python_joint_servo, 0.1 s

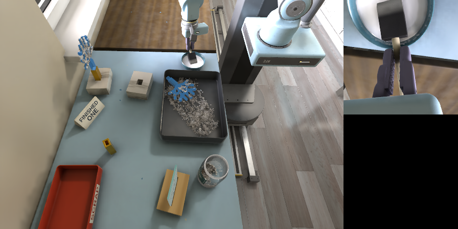R joints 104 39 33 118 -27 36 91, 183 -426 57, 18 6 -98, 33 -94 0, 9. Torso joints 486. Base. Camera 865 -498 614, -51 0 -86, -2 100 1
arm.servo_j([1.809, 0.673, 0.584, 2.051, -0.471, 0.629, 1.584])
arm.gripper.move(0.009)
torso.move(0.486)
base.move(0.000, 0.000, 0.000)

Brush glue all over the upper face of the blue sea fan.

arm.gripper.move(0.000)
